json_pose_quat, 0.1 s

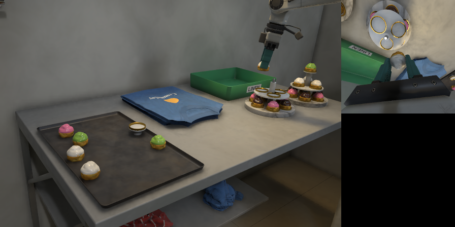R 618 -416 190, 13 6 -99, -43 90 0, 40. Base. Camera 196 718 410, 57 -74 -36, -78 -62 5
{"arm": {"position": [0.618, -0.416, 0.190], "rotation": [0.072, -0.221, 0.973, 0.016], "gripper": 0.040}, "base": [0.000, 0.000, 0.000]}

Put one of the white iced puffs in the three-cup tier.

{"arm": {"position": [0.582, -0.468, 0.181], "rotation": [0.066, -0.229, 0.971, 0.017], "gripper": 0.038}}
